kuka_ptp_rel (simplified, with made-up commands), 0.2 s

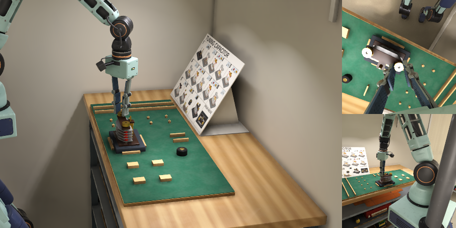R joints -17 26 -39 113 22 49 118, 451 -116 123, -1 0 -100, -47 88 0, 22. Torso joints 376. Base. Camera -244 -1776 851, 44 81 -38, 89 -46 3

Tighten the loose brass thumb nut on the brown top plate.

PTP_REL {A1 0.35, A2 -0.12, A3 0.47, A4 -0.01, A5 -0.32, A6 -0.08, A7 -1.69}
GRIP(12.7)
